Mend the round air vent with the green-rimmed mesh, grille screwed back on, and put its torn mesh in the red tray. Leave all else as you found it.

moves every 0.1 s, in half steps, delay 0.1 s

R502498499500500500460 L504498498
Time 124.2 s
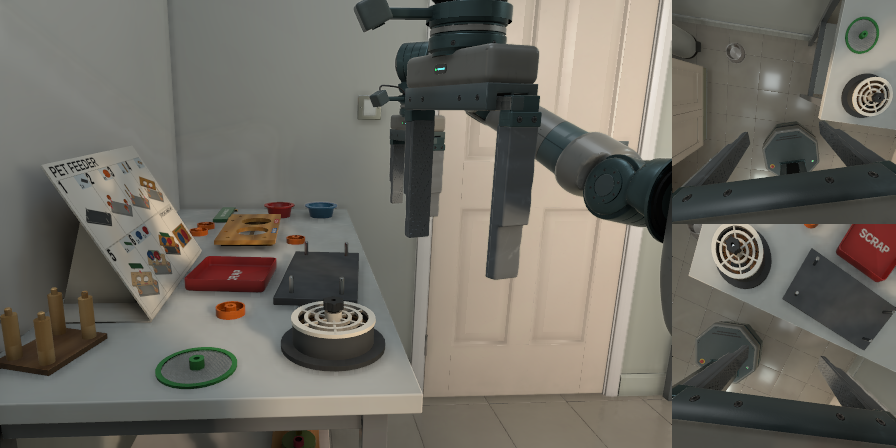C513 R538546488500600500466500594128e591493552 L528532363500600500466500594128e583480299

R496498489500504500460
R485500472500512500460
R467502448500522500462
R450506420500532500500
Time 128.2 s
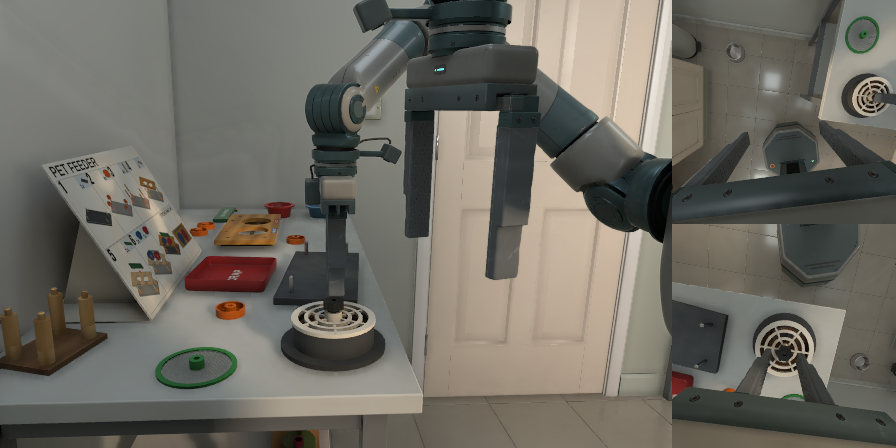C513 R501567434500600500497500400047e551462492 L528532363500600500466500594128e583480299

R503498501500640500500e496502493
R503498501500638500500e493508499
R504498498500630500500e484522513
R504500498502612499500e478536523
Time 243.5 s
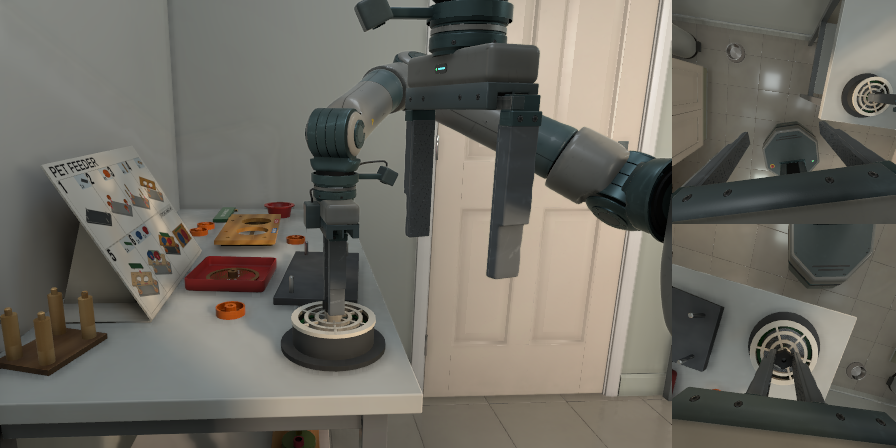C513 R501576433500600500516500401030e540486505 L528532363500600500466500594128e583480299

R502508499500580500500e499492489
R502508499500576500500e499492489
R502508499500558500500e499494489
hold
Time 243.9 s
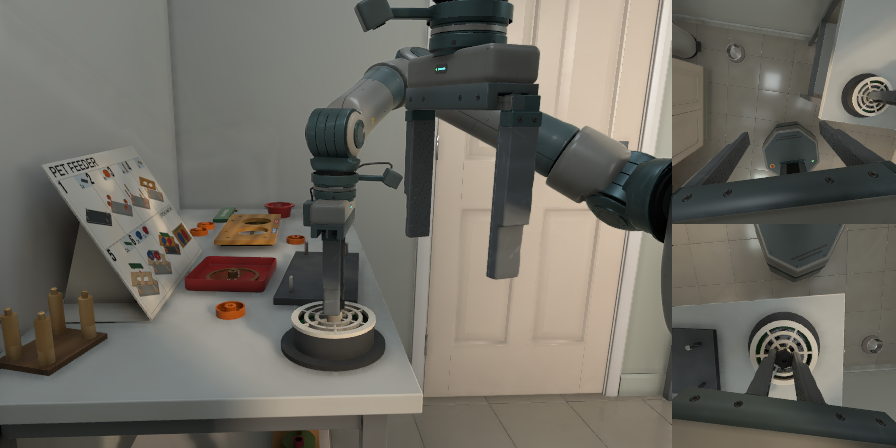C513 R501576433500600500479500402030e541484504 L528532363500600500466500594128e583480299

hold
hold
hold
R502508499500508500520
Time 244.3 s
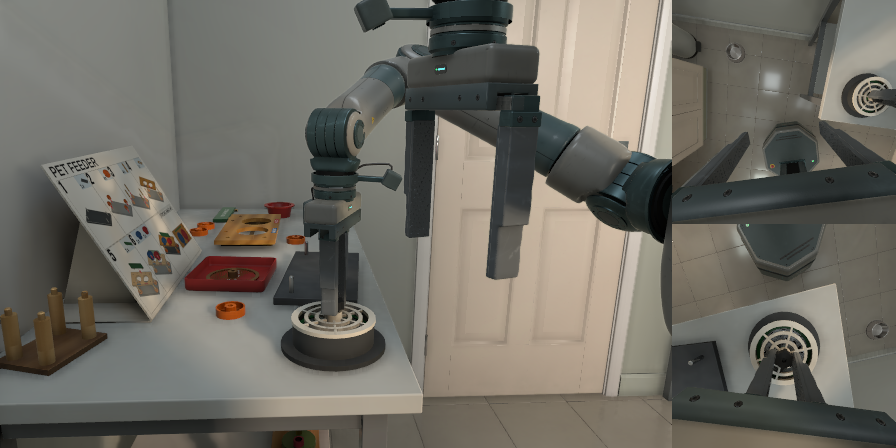C513 R501576433500600500468500405030e541483504 L528532363500600500466500594128e583480299

hold
hold
hold
hold
hold
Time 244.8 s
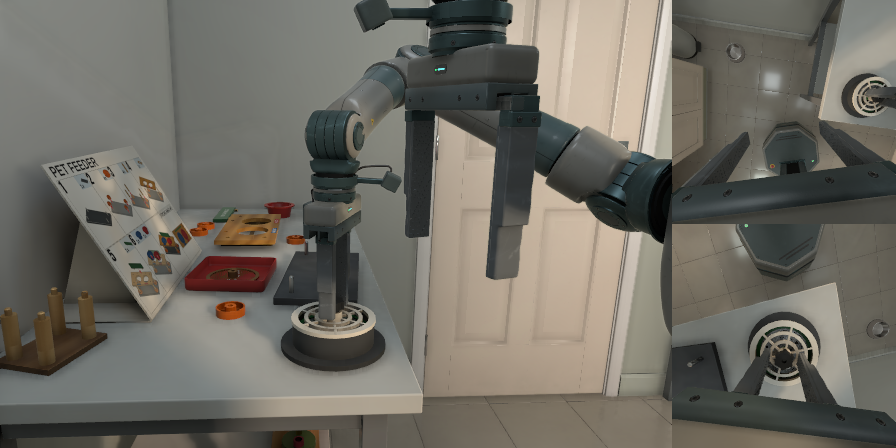C513 R501577433501600500466500406050e541483504 L528532363500600500466500594128e583480299

R504492500
R504478500
R504464500
R502442499
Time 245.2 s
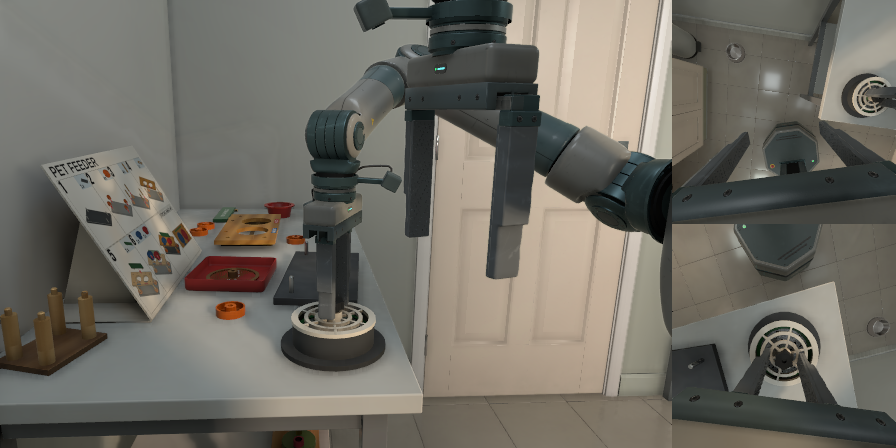C513 R501576434500600500464500407050e541483504 L528532363500600500466500594128e583480299

R501422497
R502410499e515472499
R504410498e514472497
R504424498e511478496
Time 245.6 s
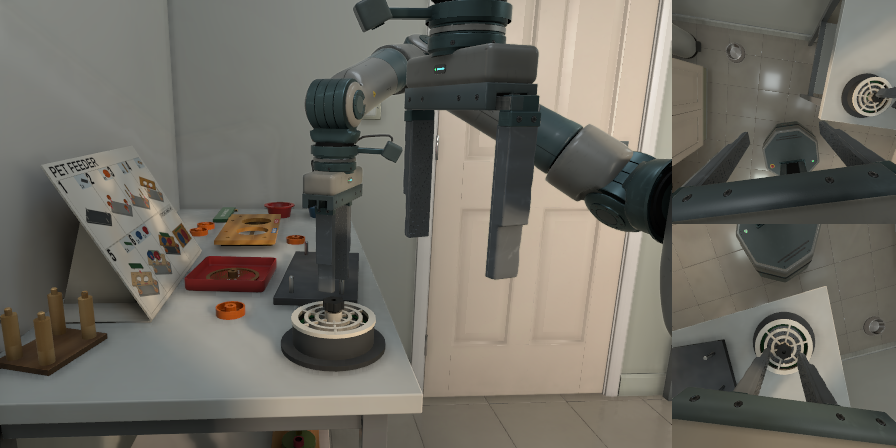C513 R501564433500600500464500407050e544479504 L528532363500600500466500594128e583480299

R504440498e510482492
R502464499
R502480499
hold
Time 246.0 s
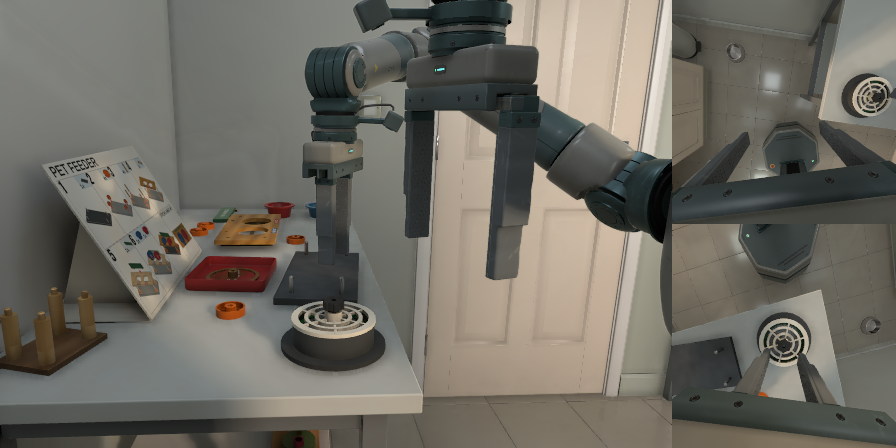C513 R501555433500600500464500407050e546475504 L528532363500600500466500594128e583480299

hold
hold
hold
hold
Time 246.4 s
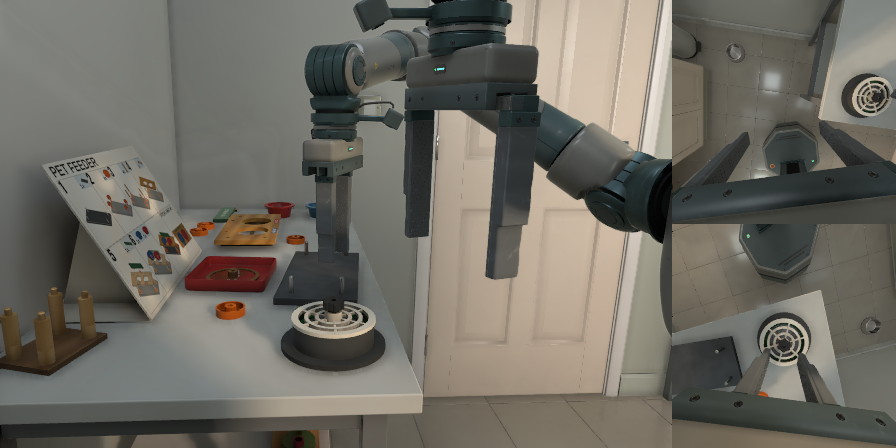C513 R501554434500600500464500407050e546475504 L528532363500600500466500594128e583480299

hold
hold
hold
hold
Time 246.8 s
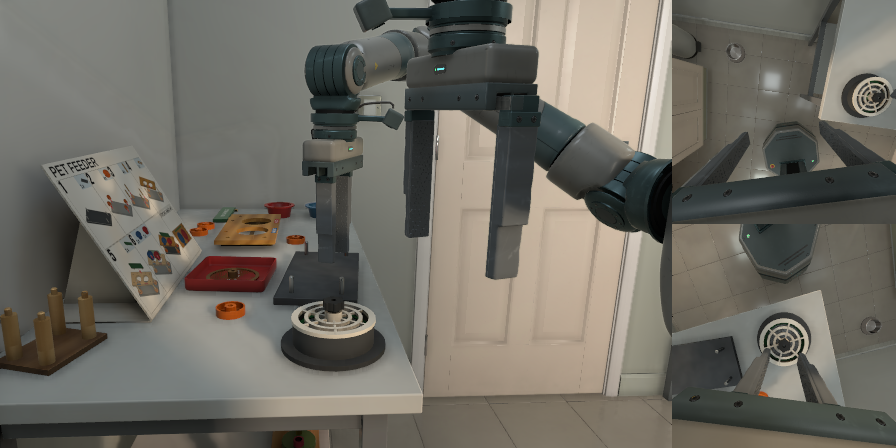C513 R501554434500600500464500407050e546475504 L528532363500600500466500594128e583480299

done
